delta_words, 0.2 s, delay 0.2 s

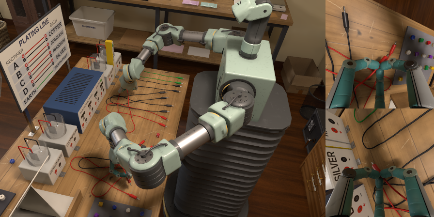R -153 950 1147, -20 84 51, 30 55 -78, 3, tips 0 -9 130, 9 5 132, -9 4 132. L -92 936 578, 22 92 -32, 49 -38 -78, 4, tips 0 10 131, 9 -4 132, -9 -5 132. Base. Camera 1829, 4 69 72, 100 -6 0

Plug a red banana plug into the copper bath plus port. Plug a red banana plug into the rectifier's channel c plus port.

R left 13 up 31 near 49 tipnear 2 ccw 21 tipright 2 close 3t500504498i491495494m509495493 L left 62 up 25 away 25 tipaway 4 cw 46 tipleft 1 close 4t500495497i490504493m509505494 B500500500
